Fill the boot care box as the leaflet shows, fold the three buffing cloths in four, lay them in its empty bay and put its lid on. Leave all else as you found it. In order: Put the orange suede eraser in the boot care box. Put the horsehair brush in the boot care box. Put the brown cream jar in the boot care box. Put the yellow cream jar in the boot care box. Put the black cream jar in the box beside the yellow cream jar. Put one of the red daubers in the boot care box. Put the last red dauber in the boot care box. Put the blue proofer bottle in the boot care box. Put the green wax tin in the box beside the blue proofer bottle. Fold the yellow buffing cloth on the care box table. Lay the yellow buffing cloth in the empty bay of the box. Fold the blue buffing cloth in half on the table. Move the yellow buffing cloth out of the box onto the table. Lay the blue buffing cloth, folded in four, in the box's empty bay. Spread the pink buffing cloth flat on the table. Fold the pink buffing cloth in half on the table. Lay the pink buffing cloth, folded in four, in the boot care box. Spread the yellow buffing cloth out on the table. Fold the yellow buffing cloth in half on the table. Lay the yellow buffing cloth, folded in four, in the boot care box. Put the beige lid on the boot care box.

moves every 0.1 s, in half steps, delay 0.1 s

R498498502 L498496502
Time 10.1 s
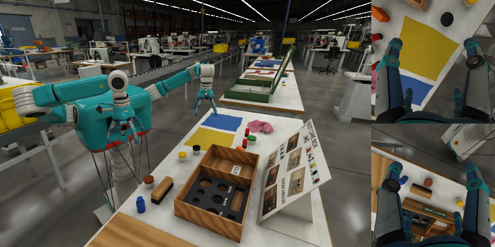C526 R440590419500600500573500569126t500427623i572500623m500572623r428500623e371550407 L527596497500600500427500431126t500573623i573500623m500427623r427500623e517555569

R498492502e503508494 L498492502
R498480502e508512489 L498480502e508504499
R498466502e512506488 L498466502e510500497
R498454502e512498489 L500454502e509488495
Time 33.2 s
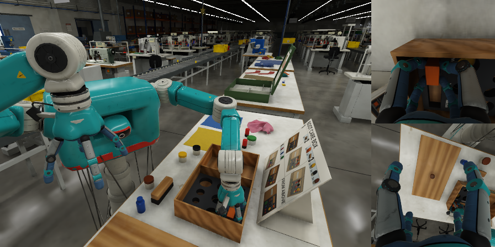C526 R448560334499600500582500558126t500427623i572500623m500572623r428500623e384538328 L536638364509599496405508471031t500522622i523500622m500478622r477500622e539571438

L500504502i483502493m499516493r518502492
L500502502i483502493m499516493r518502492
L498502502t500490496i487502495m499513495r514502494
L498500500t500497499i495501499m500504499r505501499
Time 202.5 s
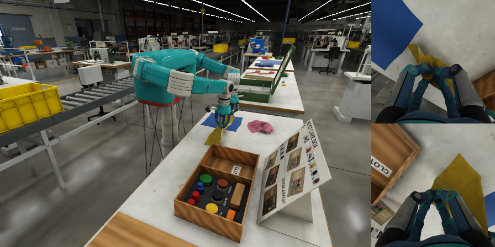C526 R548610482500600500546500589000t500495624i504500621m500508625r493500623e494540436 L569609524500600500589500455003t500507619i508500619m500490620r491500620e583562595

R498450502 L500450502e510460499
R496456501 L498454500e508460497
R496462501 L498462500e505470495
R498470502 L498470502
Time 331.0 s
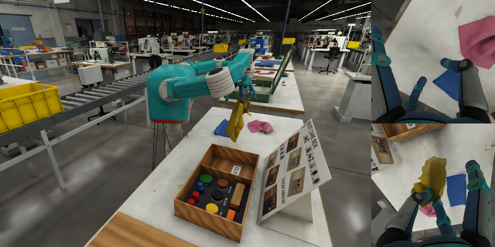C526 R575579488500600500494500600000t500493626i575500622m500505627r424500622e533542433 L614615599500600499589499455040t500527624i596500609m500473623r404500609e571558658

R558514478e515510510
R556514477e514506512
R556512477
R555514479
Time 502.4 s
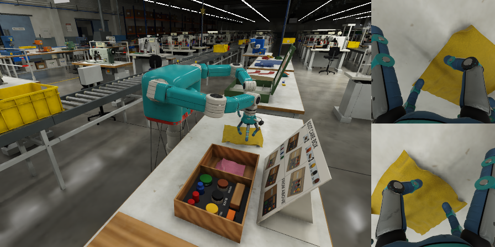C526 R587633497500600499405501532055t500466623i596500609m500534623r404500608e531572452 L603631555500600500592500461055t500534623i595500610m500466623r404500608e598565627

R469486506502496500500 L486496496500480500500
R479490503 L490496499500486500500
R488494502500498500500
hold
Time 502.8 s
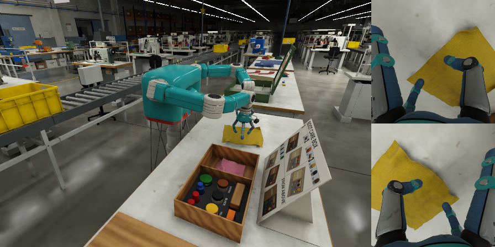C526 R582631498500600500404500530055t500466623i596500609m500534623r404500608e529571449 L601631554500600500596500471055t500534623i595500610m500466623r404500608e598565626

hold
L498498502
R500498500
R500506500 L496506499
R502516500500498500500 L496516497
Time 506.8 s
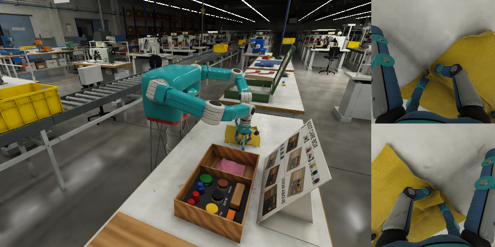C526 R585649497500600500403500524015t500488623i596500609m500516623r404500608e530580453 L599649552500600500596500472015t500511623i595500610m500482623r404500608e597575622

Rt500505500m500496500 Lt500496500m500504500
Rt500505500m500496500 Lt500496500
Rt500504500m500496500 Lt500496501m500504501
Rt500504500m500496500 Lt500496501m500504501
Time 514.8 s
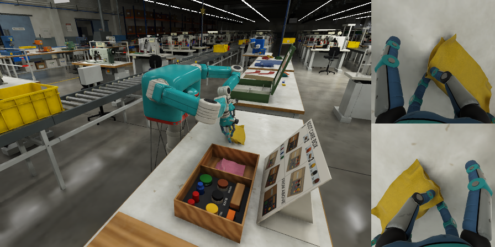C526 R566640502531595492408532524000t500496624i575500622m500509624r424500622e523574441 L580639557531595492592468477000t500501625i576500622m500488625r425500622e598570623

R481518503500500498500 L481518503498500498500
R483518506501500496500 L483516504498500498500
R485516506 L485516506
R487512504498500498500 L487512504500500498500
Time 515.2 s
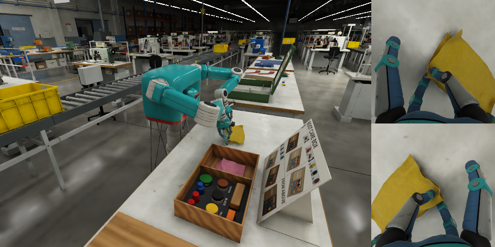C526 R562644503533594492409534524000t500496624i575500622m500509624r424500622e522577441 L577643558532594492591467477000t500501625i576500622m500488625r425500622e597573622

R490508503 L490508503
hold
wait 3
Rt500512492i502500499m500484490r498500499 L500498500500500498500t500488492i501500499m500518489r498500499
R498496500500502502500t500499497i510500495m500495496r491500496 Lt500502497i509500495m500507495r490500495
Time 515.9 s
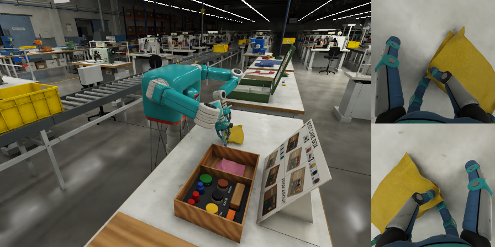C526 R561645503534594492409535523000t500496624i575500622m500509624r424500622e522579441 L575645558533594492591466477000t500501625i576500622m500488625r425500622e597576621

Rt500485499i514500492m500509499r485500491 L498498502t500516500i515500491m500493498r484500490
R496496501t500481499i516500490m500515500r485500491 L496498501t500520500i515500491m500488499r485500490
Rt500482500i513500491m500517501r489500492 Lt500520500i511500492m500485501r487500490
R496498501t500491500i509500493m500510501r492500493 L496498501t500511499i508500493m500491501
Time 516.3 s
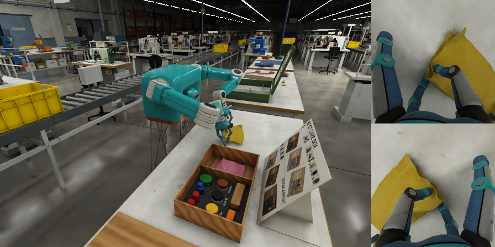C526 R561645503533594491409534524016t500485623i587500615m500514622r412500615e522579441 L575645558533594492591466477015t500514624i588500615m500485622r412500615e597576620

Lt500504499
R496498501 L496498501
Rr497500497 Li501500499
Li500500501
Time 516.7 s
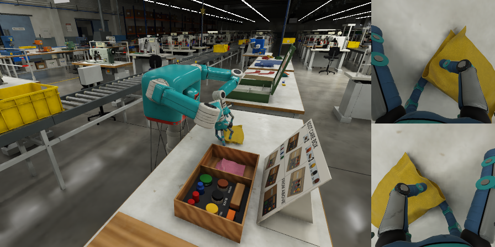C526 R560645503533594491409534524034t500476623i595500609m500524623r407500612e522579441 L575645559533594492591466477034t500524623i595500609m500476623r404500609e597576620

R498498502 L496496501
R496496501t500496500m500504500 Lt500504500i501500500m500496500
R494488501500500502500t500489500m500511500 L496488501499500504500t500505500m500495500
R494478499501500506500t500490500 L495480503501500506500t500504500
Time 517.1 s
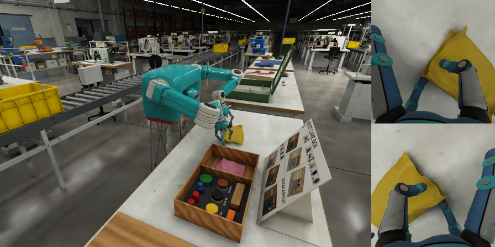C526 R560645504532594491409534524038t500474623i596500609m500525623r408500612e522578441 L574645559533594492591466477038t500526623i596500609m500475623r404500608e597576621

R494470499503500510500 L495472505503500510500
R494468499504500513500 L495468505502500512500t500502500m500497500
R496466501504500515500 L497466508502500512500t500502500e502468516
R501468504504504515500 L500468512504500513500
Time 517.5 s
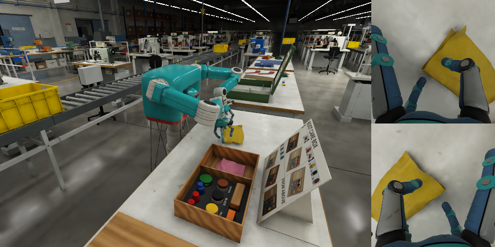C526 R558639503525597493407526525055t500465623i596500609m500534623r408500612e522574440 L573639560525596493593474476045t500529623i596500609m500471623r404500608e598570624

R503476505505512511500 L507466521504500513500
R503484506505520507500 L514466532503500510500
R505486509505526507500 L522464545501500508500
R509484509505530509500 L527462554501500508500
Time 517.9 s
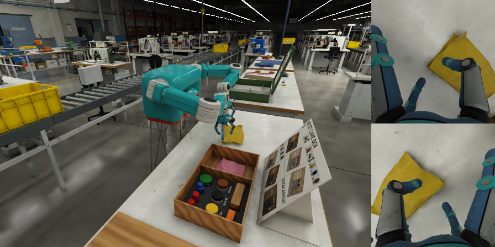C526 R559635505517598495408518536056t500465623i596500609m500535623r408500612e524572442 L575633565517598496595482475047t500530623i596500609m500470623r404500608e596564634

R511484510505532509500 L531460557503500508500
R512486512505532507500 L531460557503500508500
R512486512505532507500 L531460555503500510500
R512486512505532507500 L531462557503500510500
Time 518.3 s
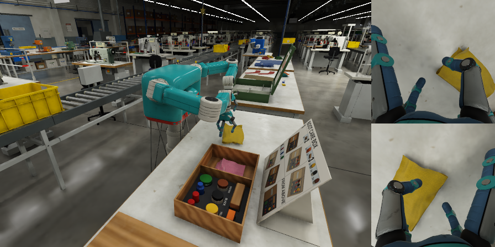C526 R561633506510599495417511555056t500465623i596500609m500535623r408500612e526572444 L581626576512599497596488475047t500530623i596500609m500470623r404500608e592558647

R511488512505532507500 L532462557503500508500
R511488512505532507500 L531462555503500508500e463466551
R512488514505530507500 L524466546503500508500e468472542
R512490514505532507500 L519474537503500506500
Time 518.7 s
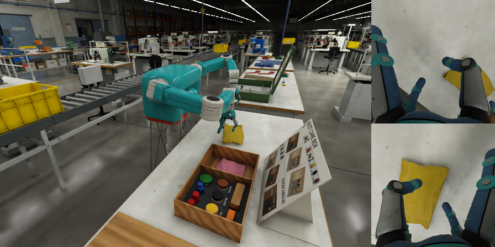C526 R564630509504600497432505574056t500465623i596500609m500535623r408500612e528573447 L588618588504600499597496475047t500530623i596500609m500470623r404500608e584551660

R512492516503532506500 L514482528501500504500
R513494520501532504500 L508486517502500502500
R513496522502532500500 L503492508
R513498524500532498500
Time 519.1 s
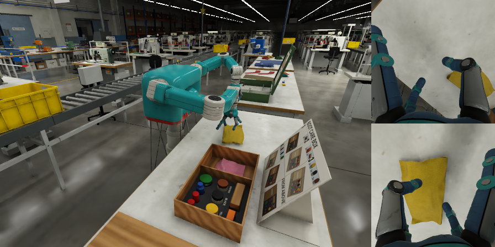C526 R568629513499600499455500589056t500465623i596500609m500535623r408500612e531574452 L592614594500600500597500475047t500530623i596500609m500470623r404500608e580548665

R513500526500534500500
R512500528500534500500
R512500528500532500500
R513500526500532500500
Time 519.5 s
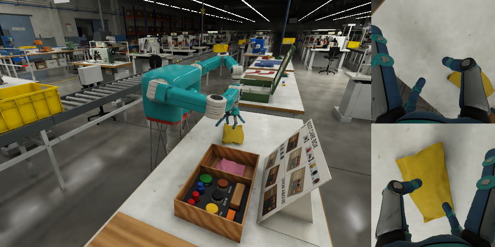C526 R571630519500600500479500598056t500465623i596500609m500535623r408500612e534575458 L592614594501600500597500475047t500530623i596500609m500470623r404500608e580548665

R511502526500532500500
R511502526500532500500
R513502526500532500500
R513500526500532500500
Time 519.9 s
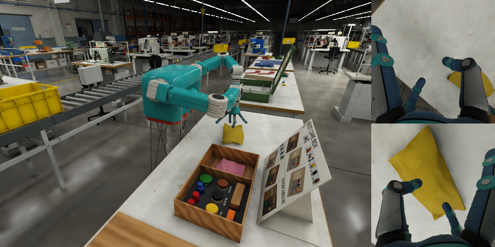C526 R574630524499600500503500600056t500465623i596500609m500535623r408500612e536576464 L592614594501600500597500475047t500530623i596500609m500470623r404500608e580548665

R509500523500528498500
R508500517500522498500
R504498513500516500500
R503498508500510500500
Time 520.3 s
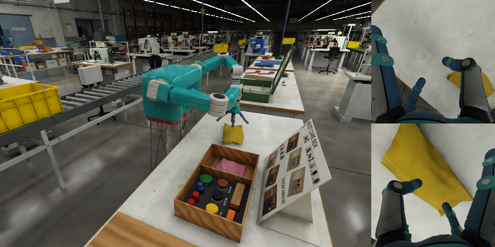C526 R576631529500600500522500597056t500465623i596500609m500535623r408500612e538577468 L592614594501600500597500475047t500530623i596500609m500470623r404500608e580548665

R501498504500504500500
hold
hold
hold
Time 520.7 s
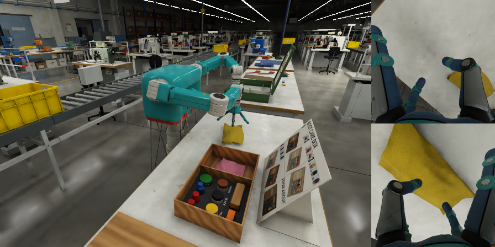C526 R577631529500600500525500597056t500465623i596500609m500535623r408500612e538577469 L592614594501600500597500475047t500530623i596500609m500470623r404500608e580548665

R496504499
R496514499
R496524499e498508500
R496532501
R496534501
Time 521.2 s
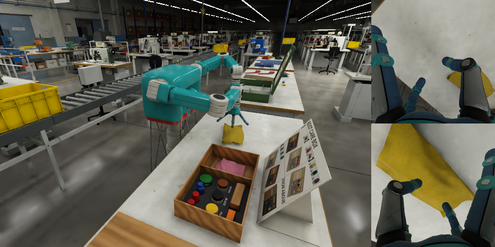C526 R576635529500600500525500597056t500465623i596500609m500535623r408500612e537579469 L592614594501600500597499475047t500530623i596500609m500470623r404500608e580548665

R494534499
R494532499500500498500
R496530499
R498522500
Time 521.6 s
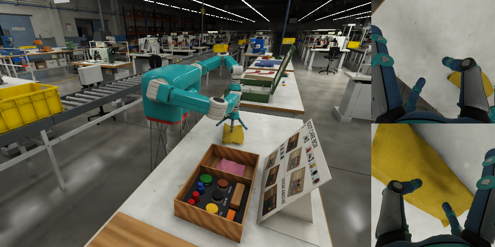C526 R575642529500600500525500597056t500465623i596500609m500535623r408500612e537582469 L592614594501600500597500475047t500530623i596500609m500470623r404500608e580548665

R496516499
R498512502
R498508502
R498506502
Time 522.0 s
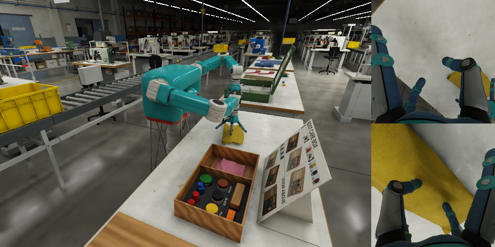C526 R575647529500600500525500597056t500465623i596500609m500535623r408500612e536585469 L592614594501600500597500475047t500530623i596500609m500470623r404500608e580548665

R498506500
R500508500
R500508500
hold
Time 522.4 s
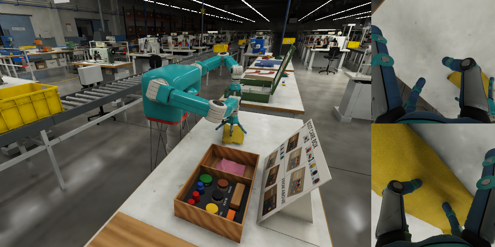C526 R575649529500600500525500597056t500465623i596500609m500535623r408500612e536586469 L592614594501600500597500475047t500530623i596500609m500470623r404500608e580548665

hold
R498500500
Rt500504500m500496500r496500496
Rt500505500m500495500
hold
Rt500505500m500495500
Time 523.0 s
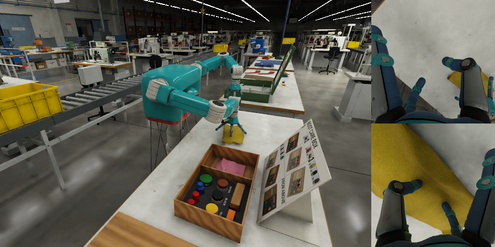C526 R575649529500600500525500597051t500468623i596500609m500532623r408500612e536586469 L592614594501600500597499475047t500530623i596500609m500470623r404500608e580548665

Rt500505500m500495500
Rt500505500m500495500
Rt500505500m500495500
Rt500505500m500495500
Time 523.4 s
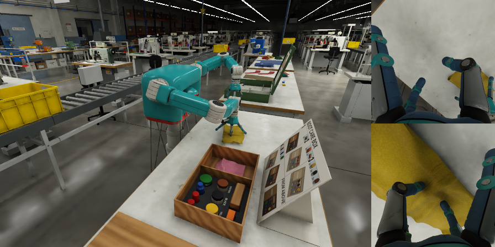C526 R575649529500600500525500597040t500474623i596500609m500527623r408500612e536586469 L592614594501600500597500475047t500530623i596500609m500470623r404500608e580548665

Rt500505500m500495500
Rt500505500m500495500
Rt500505500m500495500
Rt500505500m500495500
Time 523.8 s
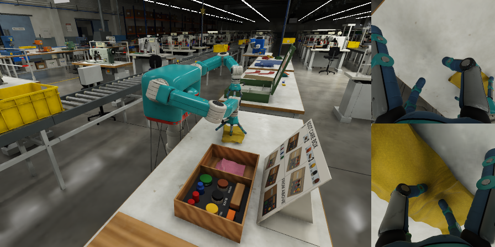C526 R575649529500600500525500597031t500479623i596500609m500523623r408500612e536586469 L592614594501600500597500475047t500530623i596500609m500470623r404500608e580548665

Rt500505500m500495500
Rt500505500m500495500
Rt500504500m500495500
Rt500504500m500495500
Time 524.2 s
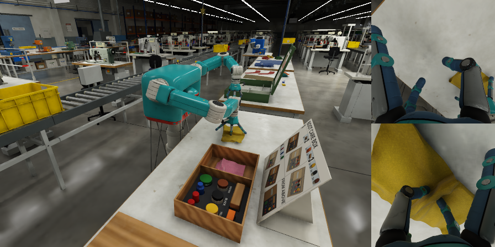C526 R575649529500600500525500597018t500485623i596500609m500517623r408500612e536586469 L592614594501600500597499475047t500530623i596500609m500470623r404500608e580548665

Rt500504500m500495500
Rt500504500m500495500
Rt500504500m500495500
Rt500504500m500495500
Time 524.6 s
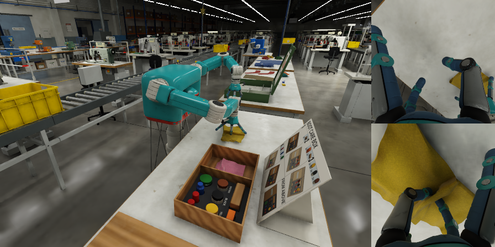C526 R575649529500600500525500597008t500490623i596500609m500512623r408500612e536586469 L592614594501600500597499475047t500530623i596500609m500470623r404500608e580548665

Rt500504500m500495500
Rt500505500m500495500
Rt500505500m500494500
Rt500506499m500499499
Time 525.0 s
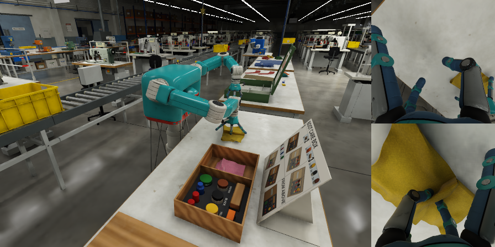C526 R575649529501600500525500597002t500493624i596500609m500509624r408500612e536586469 L592614594501600500597499475047t500530623i596500609m500470623r404500608e580548665

Rt500504498m500494497
Rt500509495i498500502m500486493r497500498
Rt500513492i495500504m500480489r501500500
Rt500514491m500478487r504500503
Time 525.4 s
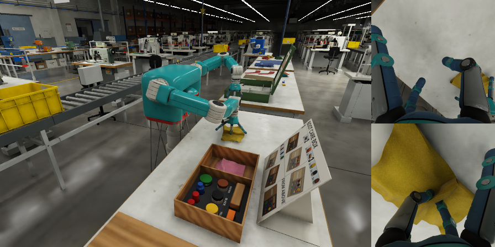C526 R575649529501600500525500597001t500494624i594500610m500508624r407500612e536586469 L592614594501600500597499475047t500530623i596500609m500470623r404500608e580548665

Ri495500504r505500504
Ri495500504r505500504
Rt500514492i495500504r506500504
Ri494500504
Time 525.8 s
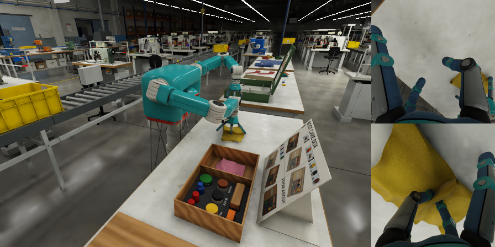C526 R575649529501600500525500597001t500494624i589500615m500508624r413500616e536586469 L592614594501600500597499475047t500530623i596500609m500470623r404500608e580548665

Ri494500504r504500503
Ri494500504r505500503
Ri494500503r504500502
R498496498i495500503r501500500
